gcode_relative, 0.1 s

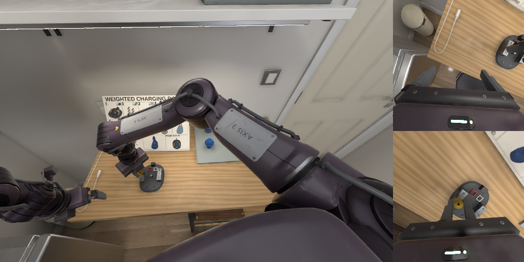R 496 89 67, 0 0 -100, 44 -90 0, 23. L 412 270 135, 24 0 -97, 0 -100 0, 110. Base. Camera 129 -28 673, 61 -27 -75, -40 -92 0

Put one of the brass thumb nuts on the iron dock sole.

T1 G91 G1 X0.0 Y0.0 Z0.0 A0.0 B0.0 C0.0 S0.0
